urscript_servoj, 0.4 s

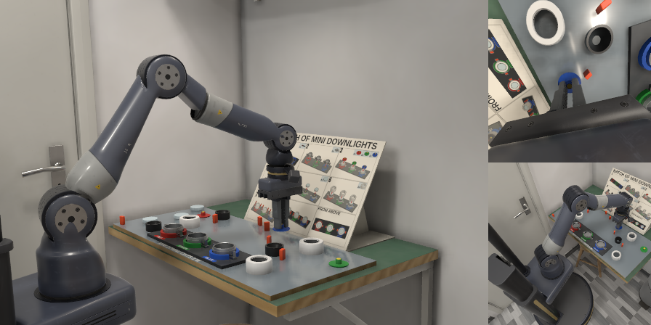R joints 28 43 70 0 67 77, 526 -242 65, 0 0 -100, -97 26 0, 12. Torso joints 425. Base. Camera -649 -1051 453, 78 61 -16, 61 -79 -3
servoj([0.4803, 0.7490, 1.2204, 0.0007, 1.1713, 1.3507])
rq_move(227)
set_torso([0.425])
set_base([0.000, 0.000, 0.0000])

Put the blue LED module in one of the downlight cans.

servoj([0.5318, 0.4913, 1.5822, 0.0005, 1.0712, 1.2991])
rq_move(255)
